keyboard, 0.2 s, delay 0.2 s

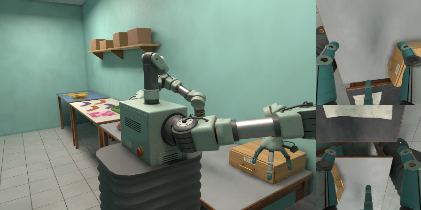R 469 471 920, 0 100 0, -100 0 -2, 142, tips 0 -82 146, 71 41 146, -71 41 146. L 253 476 1322, 12 99 7, 48 -12 87, 142, tips 0 82 146, 71 -41 146, -71 -41 146. Base. Camera 691, 0 20 98, 100 3 0

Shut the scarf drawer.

esc
